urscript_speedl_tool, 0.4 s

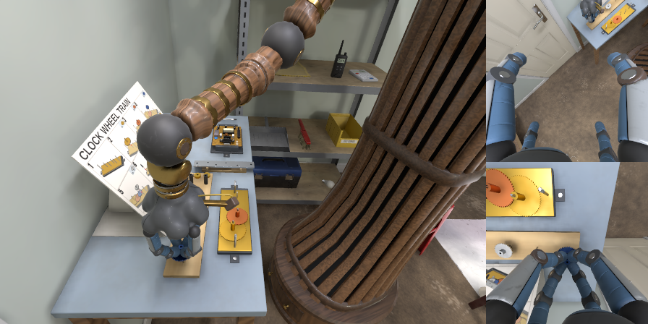R -111 496 319, -1 100 0, -69 -1 -73, 7, tips 0 -13 179, 13 0 179, 0 13 178, -13 0 179. L 316 -6 -10, -51 86 -2, -8 -2 100, 195, tips 0 110 179, 110 0 179, 0 -110 179, -110 0 179. Camera 575, 4 61 79, 100 -6 0

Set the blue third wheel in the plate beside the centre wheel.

speedl(in_tool([-0.018, -0.100, -0.101, -0.29, 0.01, 0.00]), a=5) # right
rq_move(255) # right
set_thumb([0.000, 0.000, 0.000]) # right
set_index([0.000, 0.000, 0.000]) # right
set_middle([0.000, 0.000, 0.000]) # right
set_ring([0.000, 0.000, 0.000]) # right
speedl(in_tool([-0.001, 0.001, -0.001, 0.00, 0.00, 0.00]), a=5) # left
rq_move(0) # left
set_thumb([0.000, 0.000, 0.000]) # left
set_index([0.000, 0.000, 0.000]) # left
set_middle([0.000, 0.000, 0.000]) # left
set_ring([0.000, 0.000, 0.000]) # left
